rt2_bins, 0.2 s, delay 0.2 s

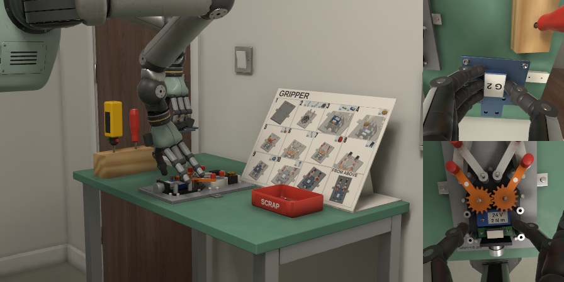R 479 -71 58, 27 -1 -96, -5 -100 -1, 67, tips 0 -48 145, 23 100 132, 0 37 146, -23 100 131. L 658 168 152, -1 0 -100, 5 100 0, 29, tips 0 25 145, 23 -21 147, 0 -21 146, -23 -21 146. Base. Camera -473 -1365 414, 63 76 -17, 77 -64 0

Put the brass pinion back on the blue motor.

0 161 119 131 123 142 127 160 128 133 128 128 128 128 128 126 128 128 128 128 128 128 128 128 128 128 227 128 128 128 128 128 128 128 128 128 128 128 128 128 128 128
